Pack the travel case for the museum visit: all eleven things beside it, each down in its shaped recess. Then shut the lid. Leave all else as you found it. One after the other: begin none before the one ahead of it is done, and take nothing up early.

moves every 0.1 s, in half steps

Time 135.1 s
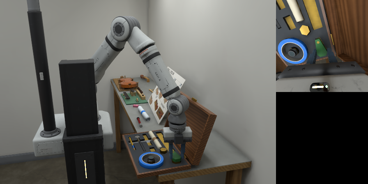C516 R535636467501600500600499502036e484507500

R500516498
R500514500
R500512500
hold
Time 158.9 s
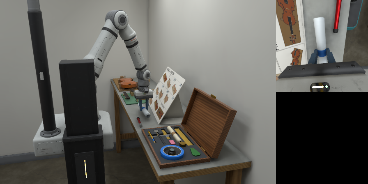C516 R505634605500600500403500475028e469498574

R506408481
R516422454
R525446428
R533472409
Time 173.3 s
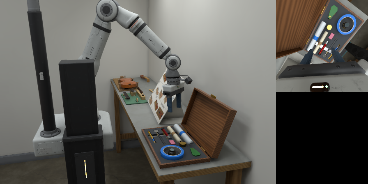C516 R541602521507600497436502423064e464488532

R522458484499464496500
R522458484497464495500
R523458486497462495500
R527460487496462497500
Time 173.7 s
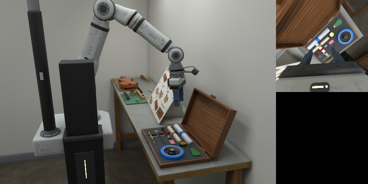C516 R546593518511599498460502408064e462487531

R531462488496464497500
R533464490499464496500
R534464493499464496500
R538466494497464495500
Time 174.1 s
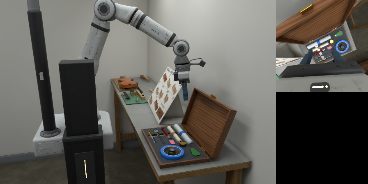C516 R553585515514599499486501401064e463487530

R548466496496464497500
R569462500498468498500
R591462506501472496500
R602472513501476496500
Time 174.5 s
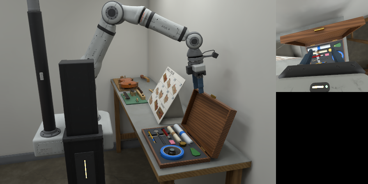C516 R567578515516599501508500400064e471491529

R598482518501478496500
R578492516500482498500
R552496513500488498500
R525498507500494498500
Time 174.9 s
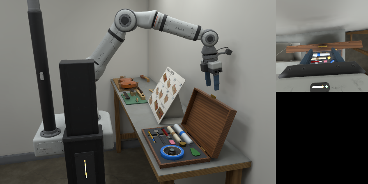C516 R584575519516599504522500402064e484499529

hold
hold
hold
hold
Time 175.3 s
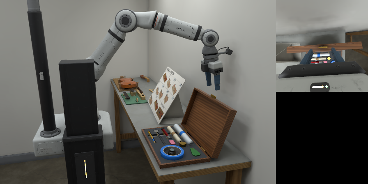C516 R585575519517599504522500402064e485499529

R501514494
R500528490
R501538494
R504538499
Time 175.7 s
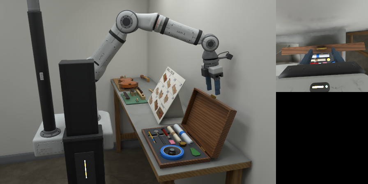C516 R585581517517599504522500402064e486500528

R505532503
R504524501
R502514500
R500504500
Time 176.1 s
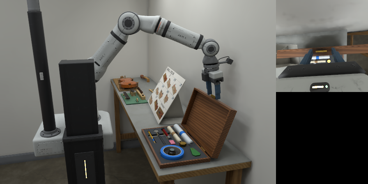C516 R586586518517599504522500402064e488502528

hold
R500500500500500500460
R500500500500500500460
R500500500500500500460
hold
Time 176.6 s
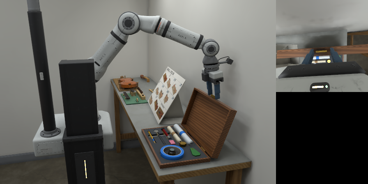C516 R586586517517599504522500402051e488502528

R500498502500500500460
R500500500500500500460
R500500498498500498460
hold
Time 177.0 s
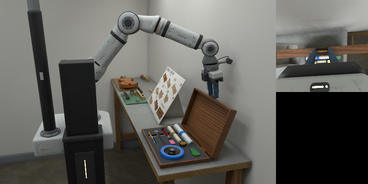C516 R586586518517598504522500402040e488502528

R500500498500500500500
hold
hold
R475490491500500502500
R446480485
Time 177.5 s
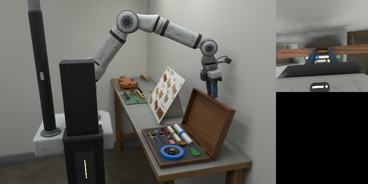C516 R584585518517598504522500402040e486500528

R419478477499500504500
R405480474499500506500
R402490472498500508500
R400498471
